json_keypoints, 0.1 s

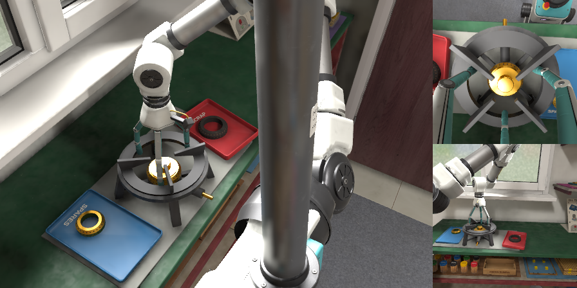R 469 -280 111, 0 0 -100, 42 91 0, 131, tips 0 -73 206, 63 37 205, -61 35 206. Base. Camera -48 271 966, 37 -58 -73, -83 -56 2
{"arm": {"points": [468.2, -280.3, 230.6, 437.1, -349.0, 110.4, 500.0, -211.2, 110.8], "thumb": [0.0, -72.9, 205.9], "index": [62.8, 36.6, 205.5], "middle": [-61.3, 35.4, 205.8]}, "base": [0.0, 0.0, 0.000]}

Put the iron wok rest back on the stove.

{"arm": {"points": [467.7, -280.1, 229.9, 426.7, -369.0, 110.3, 507.6, -191.7, 109.5], "thumb": [0.0, -116.8, 190.8], "index": [116.6, 71.0, 177.3], "middle": [-116.2, 70.9, 177.4]}, "base": [-0.1, -0.1, 0.000]}
